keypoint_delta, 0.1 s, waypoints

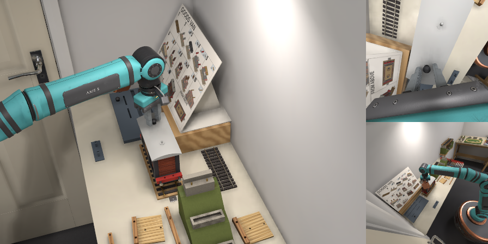R -139 1057 1220, 0 100 0, -68 0 -73, 29. Base. Camera 1243, -3 66 75, 100 4 0

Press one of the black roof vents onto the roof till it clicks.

R500498500501500500500501501 B500500500
